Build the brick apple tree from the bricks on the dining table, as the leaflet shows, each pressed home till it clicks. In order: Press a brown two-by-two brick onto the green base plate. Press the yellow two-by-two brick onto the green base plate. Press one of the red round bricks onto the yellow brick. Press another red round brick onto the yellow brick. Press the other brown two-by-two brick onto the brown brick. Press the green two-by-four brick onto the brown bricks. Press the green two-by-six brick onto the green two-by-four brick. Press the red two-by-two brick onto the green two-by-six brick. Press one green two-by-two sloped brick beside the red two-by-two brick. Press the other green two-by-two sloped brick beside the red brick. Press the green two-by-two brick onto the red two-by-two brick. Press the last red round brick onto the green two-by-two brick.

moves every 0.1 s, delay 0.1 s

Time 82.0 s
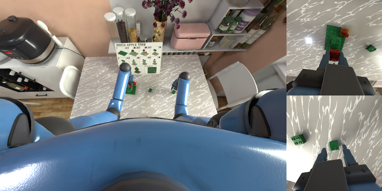C568 R577705345500600500426500567051e560648267 L472689352500600500600500491031e455645275

L500501500
hold
hold
hold
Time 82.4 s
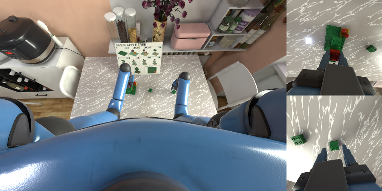C568 R577705345500600500426500567051e560648267 L472690351500600500600500491031e455645275

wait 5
L500501500
L499502500
L499502501
L500502501
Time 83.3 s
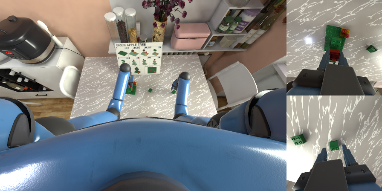C568 R577705345500600500426500567051e560648267 L472691352500600500600500491031e455645275

L500502501
L500506501
L500509500
L500510500
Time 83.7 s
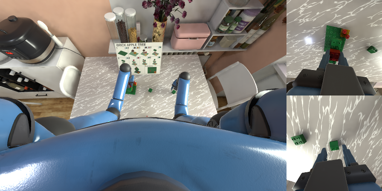C568 R577705345500600500426500567051e560648267 L472692353500600500600500491031e455645276

L500510500
hold
hold
R500510501 L500507500
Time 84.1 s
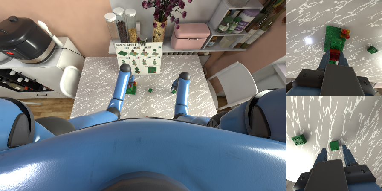C568 R576705346500600501426500567051e560648268 L472692353500600500600500491031e455645276

R499519500 L500504500
R499519500 L500502500
R500513501 L500500500
R500506501
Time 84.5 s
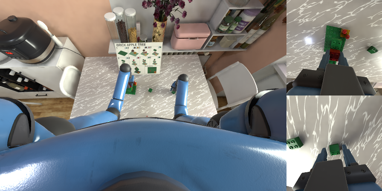C568 R576711345500600500426500567051e560648267 L472692352500600500600500491031e455645275

R500502500 L500499499
hold
R500499499500500500460 L500499500500500500513
R500499499500500500460
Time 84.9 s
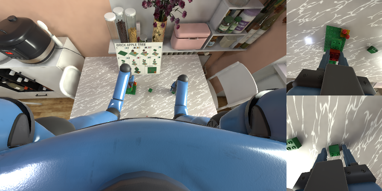C568 R576713345500600500426500567051e560648267 L472692352500600500600500491031e455645275

R500500500500500500460
hold
R500500500500500500460
R500500500500500500469
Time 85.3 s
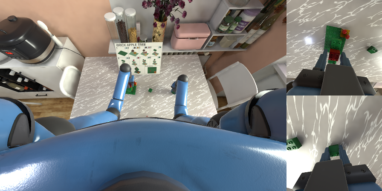C568 R576713345500600500426500567031e560648267 L472692352500600500600500491044e455645275

R500498500 L500499500
R500491500 L500492500
R499482500 L498484499
R497477500500502500500 L492482499
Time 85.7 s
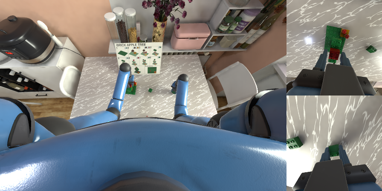C568 R576710345500600500426500567030e560648267 L472689352500600500600500491044e455645275

R494476500500504500500 L483484499500500500508
R488483501500508500500 L470490499
R481491503499513500500 L458498498
R476494504499516500500 L452507498
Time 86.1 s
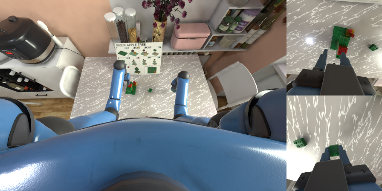C568 R572701345500600501433500574030e559648266 L461683352500600500600500491044e452645275

R474494505500517500500 L451513499
R474494504500518501500 L451516498
R474494504500519501500 L451518498
R473494504500519500500 L452518498
